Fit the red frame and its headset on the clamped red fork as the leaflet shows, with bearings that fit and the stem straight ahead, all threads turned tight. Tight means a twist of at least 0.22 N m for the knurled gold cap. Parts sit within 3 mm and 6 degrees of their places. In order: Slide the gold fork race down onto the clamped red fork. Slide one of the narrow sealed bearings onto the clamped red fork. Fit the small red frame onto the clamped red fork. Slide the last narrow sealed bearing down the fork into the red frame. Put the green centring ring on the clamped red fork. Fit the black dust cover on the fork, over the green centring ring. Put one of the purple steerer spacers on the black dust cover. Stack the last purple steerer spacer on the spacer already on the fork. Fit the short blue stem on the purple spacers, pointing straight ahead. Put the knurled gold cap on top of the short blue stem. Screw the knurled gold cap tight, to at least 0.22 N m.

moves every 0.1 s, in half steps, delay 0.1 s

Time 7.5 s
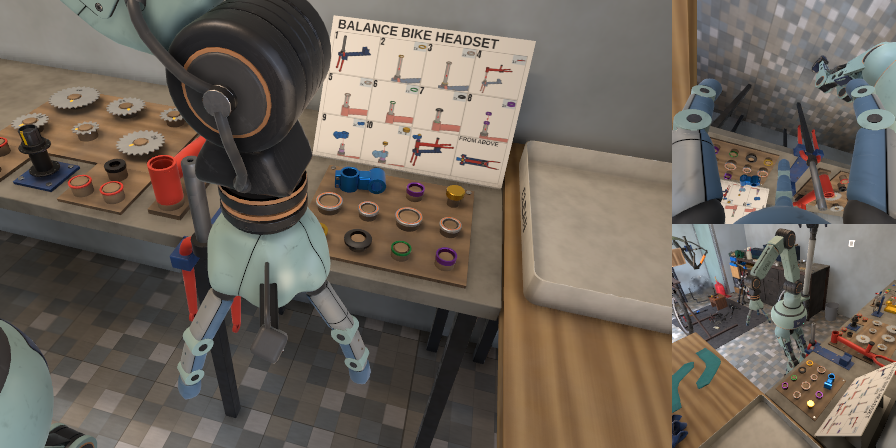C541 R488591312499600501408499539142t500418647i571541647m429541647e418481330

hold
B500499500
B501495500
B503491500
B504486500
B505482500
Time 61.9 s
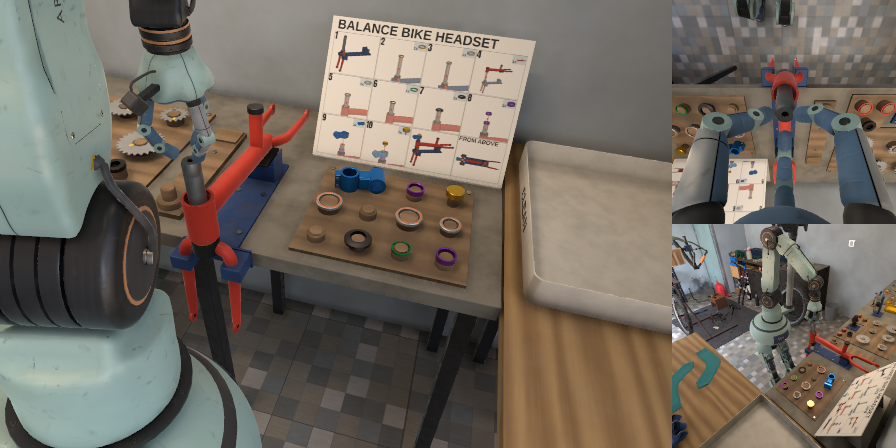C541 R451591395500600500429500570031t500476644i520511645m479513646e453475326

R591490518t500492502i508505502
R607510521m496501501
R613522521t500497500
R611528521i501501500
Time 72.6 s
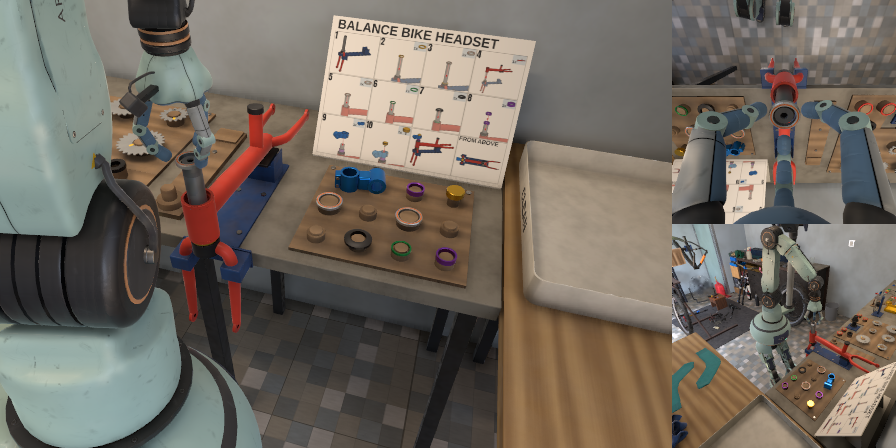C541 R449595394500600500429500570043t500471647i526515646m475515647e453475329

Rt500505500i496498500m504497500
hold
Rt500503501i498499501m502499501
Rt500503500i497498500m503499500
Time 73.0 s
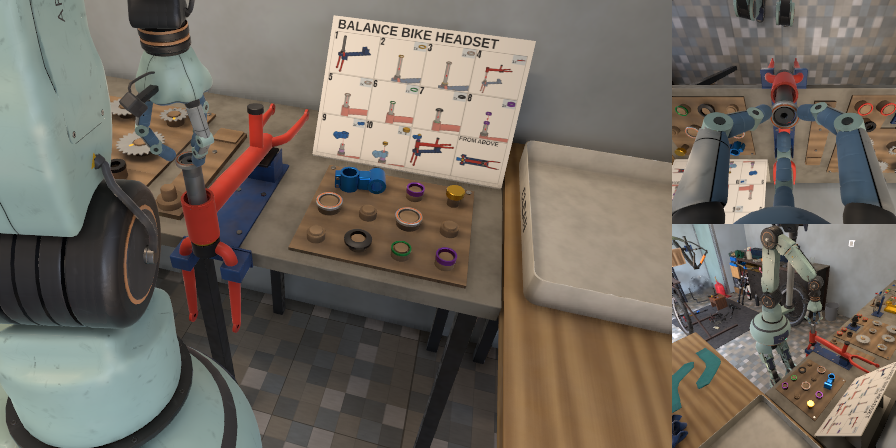C541 R449595394500600500429500570032t500476647i522513646m479512646e453475329

Rt500502499i498499499
Rt500505498i495497498m506497498
Rt500501500i499499500m501499500
Rt500503499i496498499m504497498
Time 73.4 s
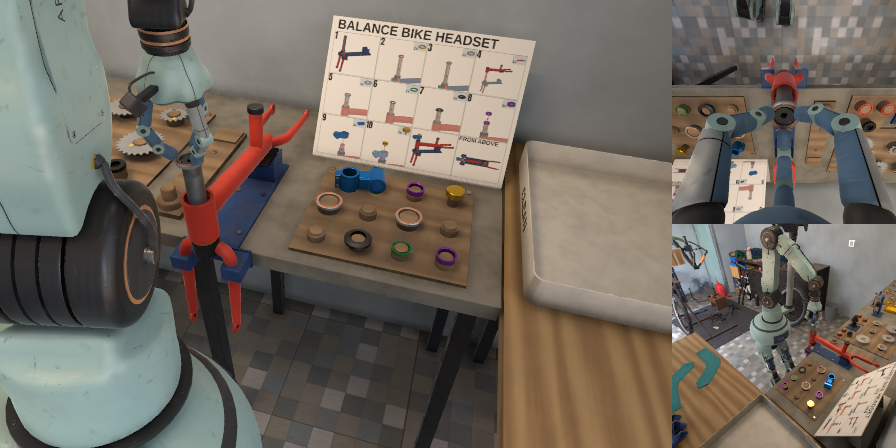C541 R449595394500600500429500570022t500481645i517510645m484509645e453475329

Rt500498501i501500501m498501501
Ri501500501
Rt500498501
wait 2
R500508500
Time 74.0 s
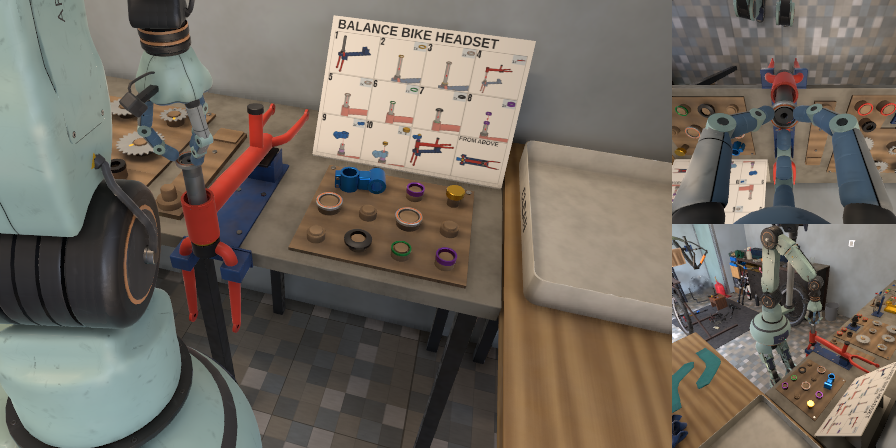C541 R449595394500600500429500570026t500478646i518510646m482511646e453475329

R500516500
R500520500
R501526498i500501501
R501532498t500501500m501500500
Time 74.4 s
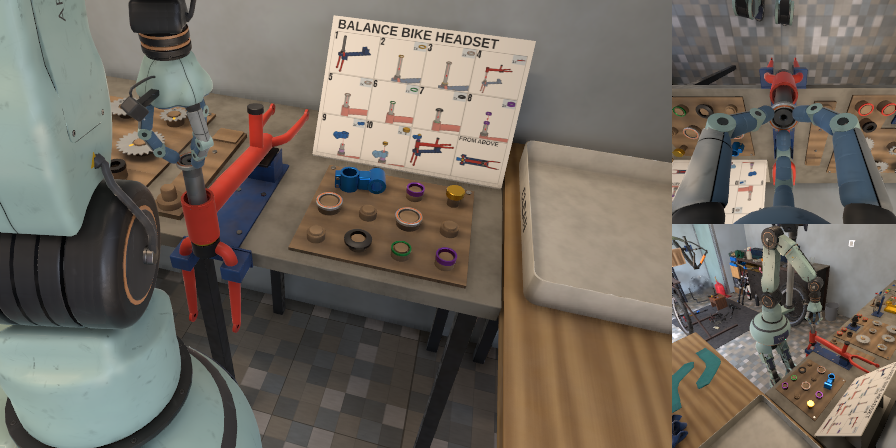C541 R449598394500600501429499570027t500478646i518510645m481511646e453475331

R498534499t500506498i495498499m507496498
R498532499i495498498
R498538499
R498530499
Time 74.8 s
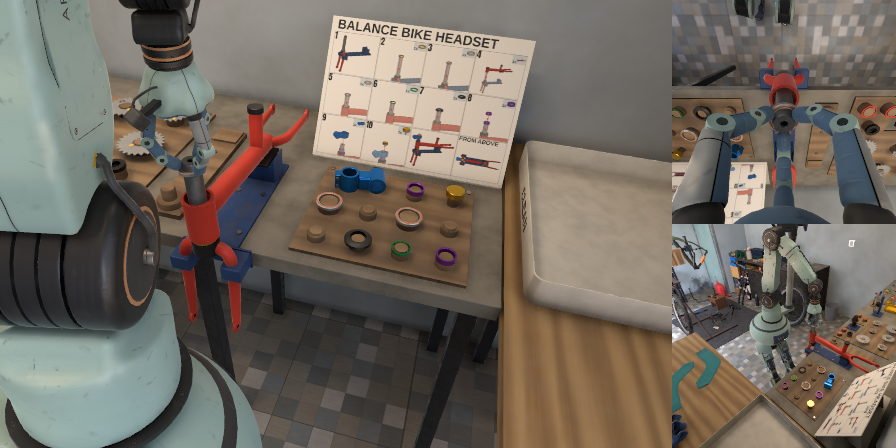C541 R449601394500600501429500570026t500479646i518509645m480511646e453476333

hold
hold
R501506498
R501500498
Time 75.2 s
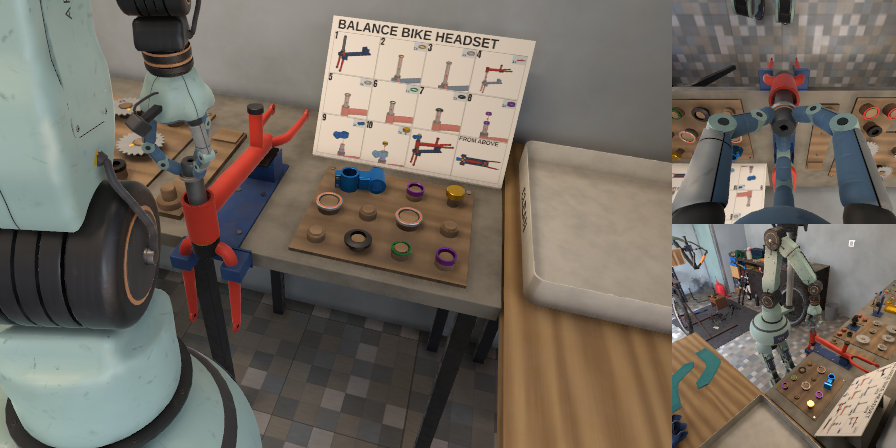C541 R449602394500600501429500570025t500480646i518509645m481511646e453476334

R498498499
R498502499
R500512500t500505498i495497498
R501522498t500506498i494497498m508496497
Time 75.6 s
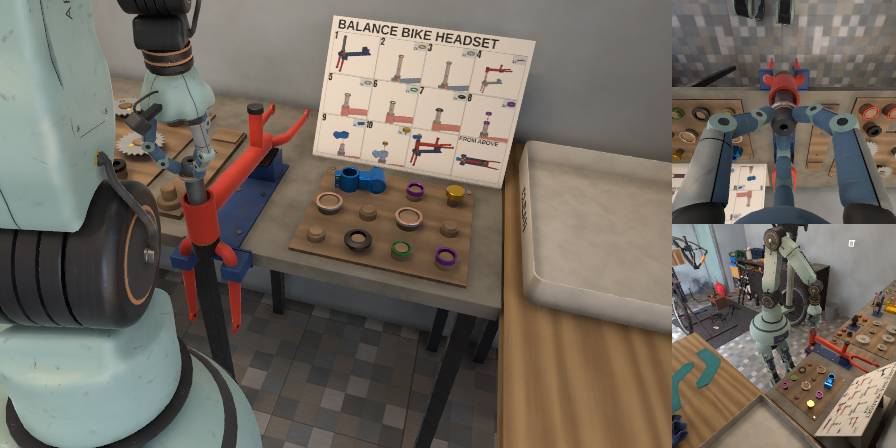C541 R449602394500600500429500570025t500480646i518509645m481510646e453476334

R498534499t500505499i495498499m507497498
R498544499t500504499
R500546500
R498548499
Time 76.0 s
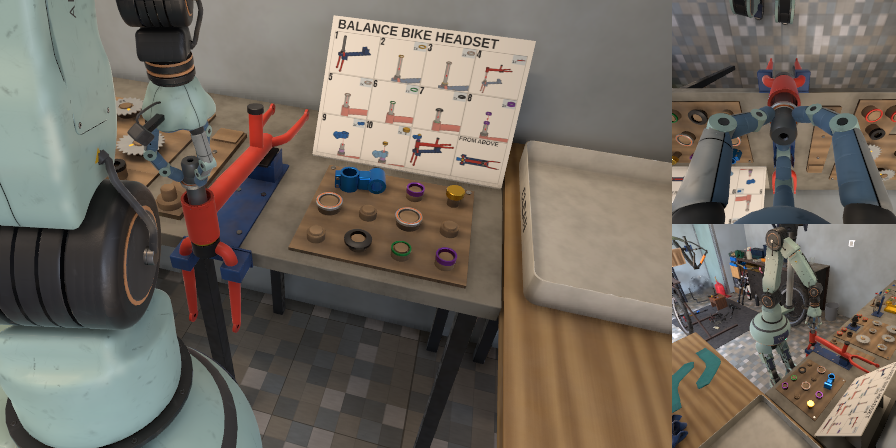C541 R449607394500600501429500570025t500480646i518509645m481510646e453477339

R498548499
R500548500
R498544499
R498540499
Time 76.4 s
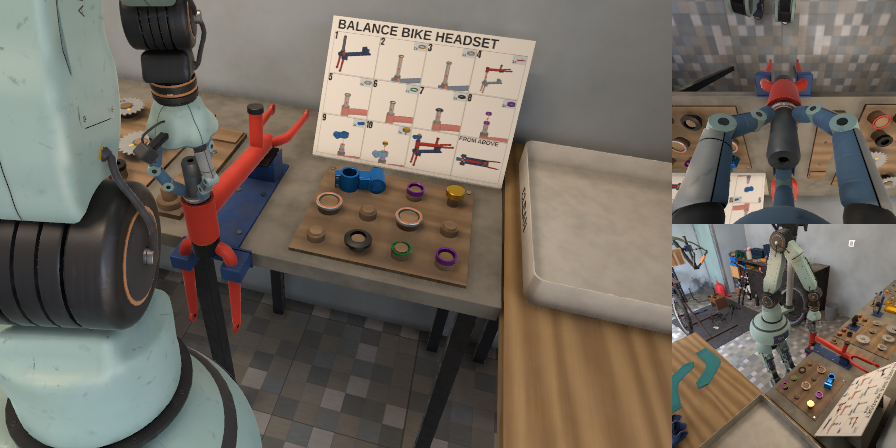C541 R449613394500600501429500570025t500480646i517509645m481510646e453479344

R500532500
Rt500505499i495498499m508496497
Rt500506498i494497498m509495496
Ri493496498m510495496
R498520499t500505499i494497499m508496497
R498504499t500502500i498499500m503498500
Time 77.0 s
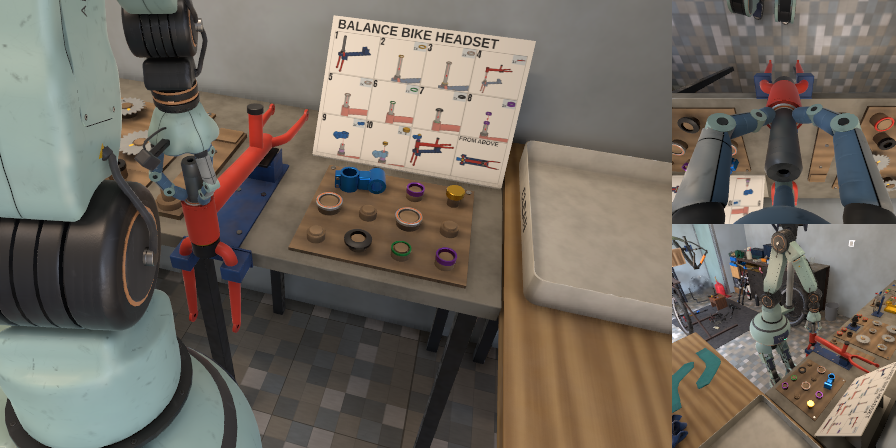C541 R449614394500600501429500570025t500480645i517510644m481511646e453479346

R500480500t500499500i501501500m499500500
R500438500t500497500i503501500m497502500
R500402500t500501500i500500499m499500500
R504402499t500499500i501500500m498501500
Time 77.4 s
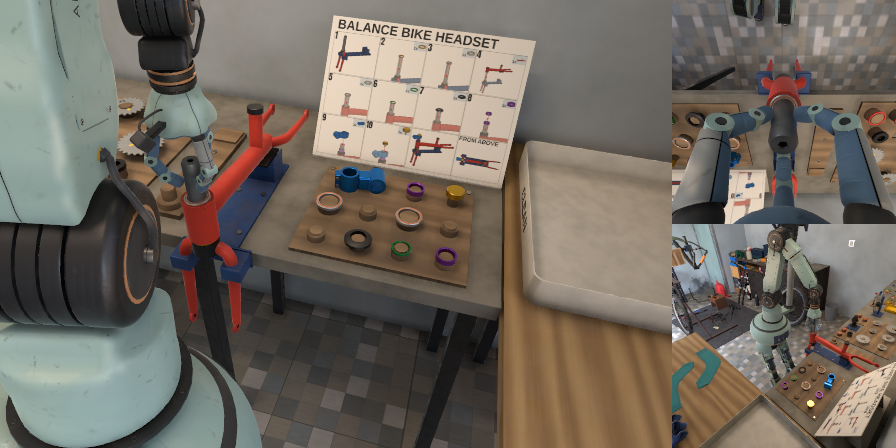C541 R449602394500600500429500570029t500478646i519510644m479512646e453476335

R513416500t500492500i507504501m494504500
R539444503t500490500m493504500
R568472504i507504502
R593502506i504503501m497502500
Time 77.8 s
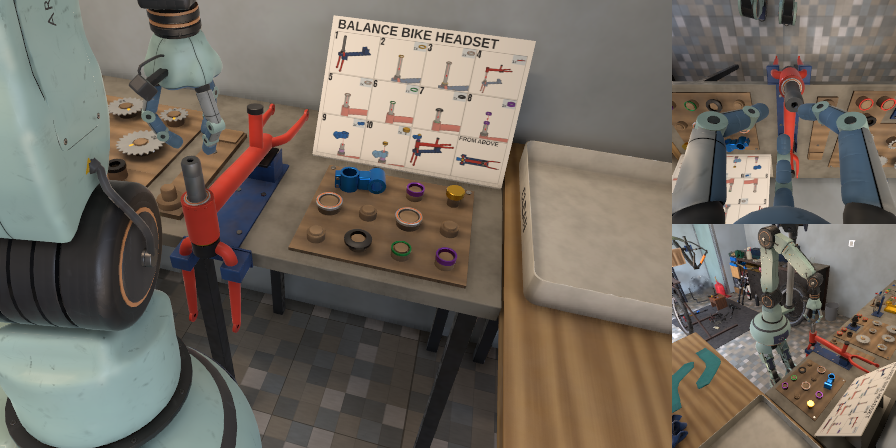C541 R455590394500600500429499570042t500470646i524514645m474515646e453475325

R609522507t500498501
R612538506
R611546508
R609550507
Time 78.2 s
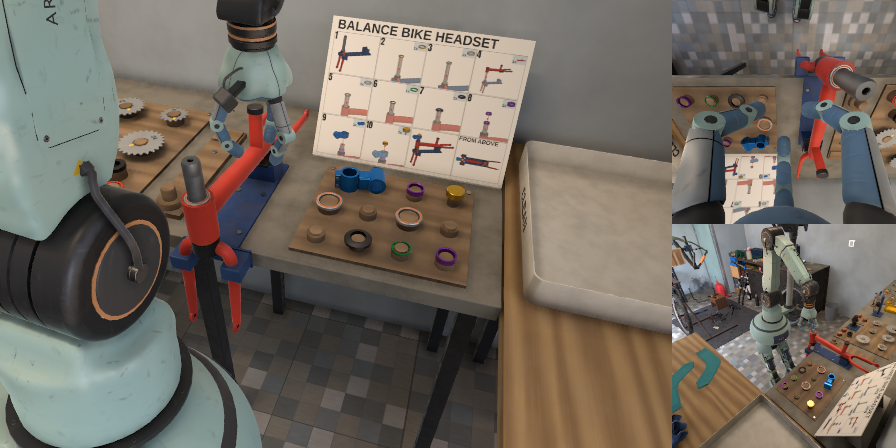C541 R480596396498600500429499570048t500467647i527516646m472516646e456476335

R608554505
R604556505
R604562505
R601564507
